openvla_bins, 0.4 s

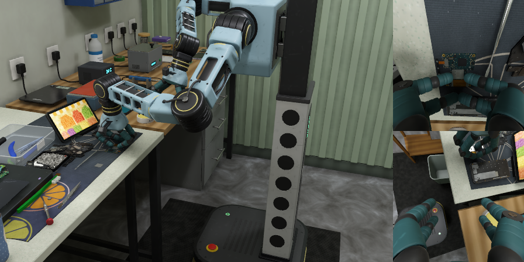R -105 -86 1459, -33 94 11, -85 -35 39, 80, tips 19 -48 131, 19 48 131, -19 48 131, -19 -48 131. L -256 50 1386, 3 83 55, -96 -13 25, 15, tips 19 15 109, 19 -16 109, -19 -7 109, -19 6 108. Camera 1363, 1 -91 -41

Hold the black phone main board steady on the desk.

120 137 118 110 126 131 183 128 128 128 128 128 128 128 128 128 128 128 128 128 126 127 128 128 128 51 128 133 129 128 121 130 128 123 129 128 133 129
